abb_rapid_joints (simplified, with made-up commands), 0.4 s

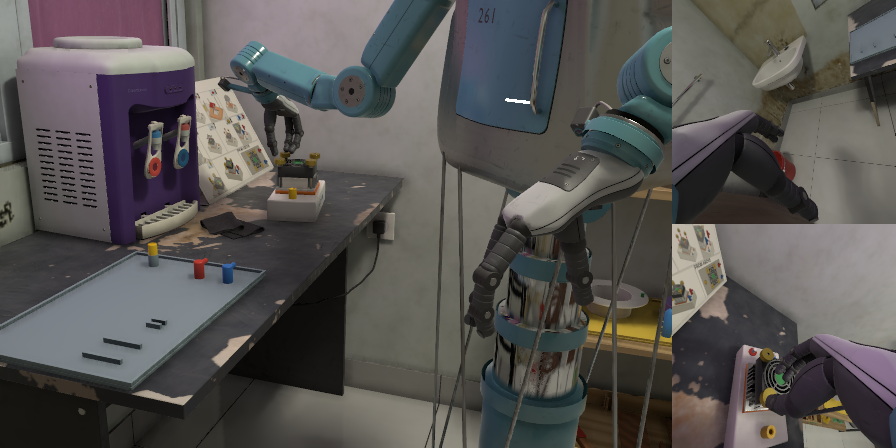R joints 24 17 59 79 -46 -103 84, 201 -652 862, 0 0 -100, -91 -42 0, 31, tips 15 24 124, 24 70 125, 6 70 125. L joints -21 56 3 134 29 -63 38, 350 340 921, 0 0 -100, -100 0 0, 96, tips 15 12 123, 21 -106 124, 4 -106 125. Torso joints 380. Base. Camera 740 742 1163, -42 -86 -31, -90 43 2
T_ROB_R: MoveAbsJ [23.6,17.0,58.7,79.4,-46.1,-102.8,84.2], v10, fine, tool0;
T_ROB_R: g_MoveTo 31.1;
T_ROB_R: Set_thumb [14.7,23.7,124.4];
T_ROB_R: Set_index [24.0,70.0,125.2];
T_ROB_R: Set_middle [6.4,69.6,125.4];
T_ROB_L: MoveAbsJ [-21.0,55.9,2.7,133.6,28.5,-63.4,38.1], v10, fine, tool0;
T_ROB_L: g_MoveTo 96.0;
T_ROB_L: Set_thumb [15.2,12.0,123.1];
T_ROB_L: Set_index [21.2,-105.6,124.3];
T_ROB_L: Set_middle [4.1,-106.2,125.3];
Set_torso [380.4];
Set_base [0.0,0.0,0.0];

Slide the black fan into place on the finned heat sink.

T_ROB_R: MoveAbsJ [10.7,13.5,55.8,97.8,-31.9,-96.1,59.9], v200, fine, tool0;
T_ROB_R: Set_thumb [14.9,23.5,124.4];
T_ROB_R: Set_index [23.9,70.0,125.2];
T_ROB_R: Set_middle [6.4,69.7,125.4];
T_ROB_L: MoveAbsJ [-20.9,55.9,2.7,133.6,28.5,-63.5,38.1], v10, fine, tool0;
Set_base [0.0,-0.1,0.0];
